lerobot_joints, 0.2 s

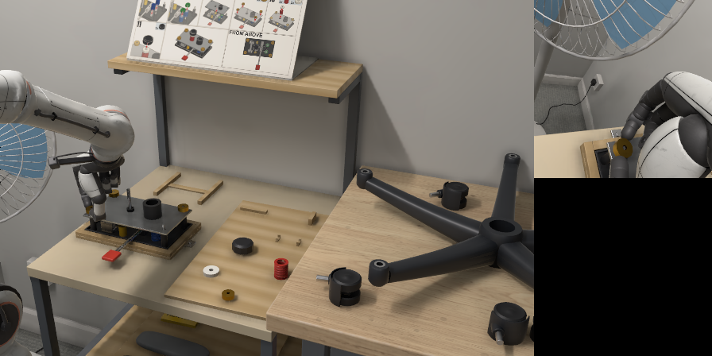R joints -1 -4 125 34 51 -97, 513 141 56, 2 4 -100, 59 81 4, 13, tips 24 42 155, 25 89 157, 9 63 99, -14 59 88, -31 58 79. Torso joints 342. Base. Camera -494 -785 785, 81 39 -44, 43 -90 1
{"j1.pos": -1.3, "j2.pos": -3.9, "j3.pos": 124.9, "j4.pos": 34.3, "j5.pos": 50.9, "j6.pos": -96.9, "grip.pos": 10, "thumb_x.pos": 24.0, "thumb_y.pos": 41.6, "thumb_z.pos": 154.7, "index_x.pos": 25.3, "index_y.pos": 88.9, "index_z.pos": 156.5, "middle_x.pos": 9.3, "middle_y.pos": 62.9, "middle_z.pos": 99.2, "ring_x.pos": -13.8, "ring_y.pos": 59.0, "ring_z.pos": 88.2, "little_x.pos": -30.8, "little_y.pos": 58.0, "little_z.pos": 79.1, "t1.pos": 342.2, "forward.pos": 0.0, "left.pos": 0.0, "turn_left.pos": 0.0}

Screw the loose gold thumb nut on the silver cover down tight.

{"j1.pos": -1.4, "j2.pos": -4.0, "j3.pos": 124.9, "j4.pos": 34.3, "j5.pos": 50.8, "j6.pos": -96.9, "grip.pos": 12, "thumb_x.pos": 17.0, "thumb_y.pos": 39.6, "thumb_z.pos": 154.7, "index_x.pos": 32.3, "index_y.pos": 89.9, "index_z.pos": 156.5, "middle_x.pos": 9.3, "middle_y.pos": 62.9, "middle_z.pos": 98.5, "ring_x.pos": -13.8, "ring_y.pos": 59.1, "ring_z.pos": 88.4, "little_x.pos": -30.0, "little_y.pos": 58.1, "little_z.pos": 78.2, "t1.pos": 342.2, "forward.pos": 0.0, "left.pos": -0.1, "turn_left.pos": 0.0}
